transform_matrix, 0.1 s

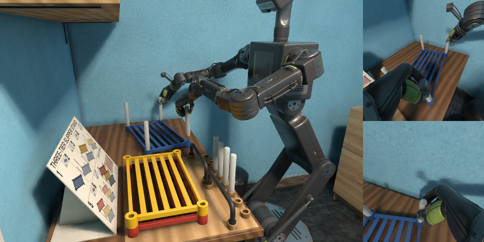R 499 -524 157, 51 -1 -86, 0 -100 1, 15, tips 15 30 124, 21 58 125, 4 60 125, -13 54 122, -27 57 109. L 423 -146 202, -27 -38 -89, -82 57 1, 15, tips 15 -30 124, 20 -60 125, 5 -60 125, -13 -55 122, -28 -56 109. Base. Camera 737 1049 591, -22 -92 -34, -97 24 -2
right matrix: 0.859 -0.004 0.512 0.499 0.002 -1.000 -0.010 -0.524 0.512 0.010 -0.859 0.157; gripper: 0.015; thumb: 0.015 0.030 0.124; index: 0.021 0.058 0.125; middle: 0.004 0.060 0.125; ring: -0.013 0.054 0.122; little: -0.027 0.057 0.109
left matrix: -0.500 -0.823 -0.270 0.423 -0.731 0.568 -0.379 -0.146 0.465 0.008 -0.885 0.202; gripper: 0.015; thumb: 0.015 -0.030 0.124; index: 0.020 -0.060 0.125; middle: 0.005 -0.060 0.125; ring: -0.013 -0.055 0.122; little: -0.028 -0.056 0.109
base: 0.000 0.000 0.000

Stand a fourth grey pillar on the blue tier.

right matrix: 0.859 -0.003 0.512 0.499 0.002 -1.000 -0.011 -0.524 0.512 0.010 -0.859 0.157; gripper: 0.000; thumb: 0.017 0.047 0.119; index: 0.021 0.047 0.121; middle: 0.004 0.054 0.122; ring: -0.013 0.055 0.122
left matrix: -0.499 -0.823 -0.271 0.422 -0.731 0.568 -0.378 -0.154 0.465 0.009 -0.885 0.187; gripper: 0.000; thumb: 0.016 -0.045 0.120; index: 0.020 -0.049 0.121; middle: 0.005 -0.056 0.123
